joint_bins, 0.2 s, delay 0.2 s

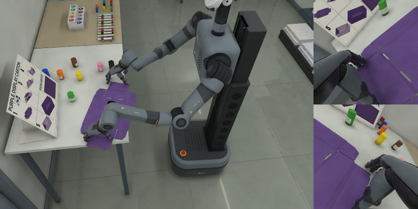R joints 29 22 -39 99 9 -88 64, 598 -93 822, -7 6 -100, 96 -27 -8, 96, tips 17 -13 122, 29 106 123, 6 106 125, -18 107 121. L joints 33 23 0 75 32 -76 -11, 680 315 823, -9 -3 -100, -96 28 8, 96, tips 17 13 122, 29 -106 123, 6 -108 124, -18 -107 121. Torso joints 615. Base. Camera 453 1104 1989, -6 -65 -76, -100 7 2

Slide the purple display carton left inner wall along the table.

130 127 127 127 132 130 122 255 128 128 128 128 128 128 128 128 128 128 128 128 124 128 129 132 124 127 135 255 128 128 128 128 128 128 128 128 128 128 128 128 128 128 128 128
